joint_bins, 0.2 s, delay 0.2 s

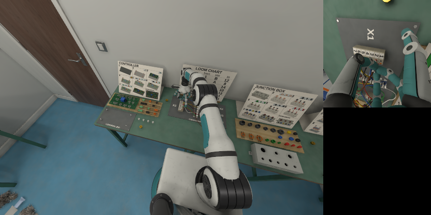R joints -16 77 44 0 75 66, 685 183 918, -27 -7 -96, 63 -77 -12, 1, tips 0 -8 133, 89 -29 145, 4 4 130, -7 9 134, -89 -29 145. Torso joints 827. Base. Camera 12 206 1760, 53 14 -84, 25 -97 0

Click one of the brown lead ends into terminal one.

128 128 127 128 128 128 0 128 128 128 128 128 128 128 128 128 128 128 128 128 128 128 128 128 128 128
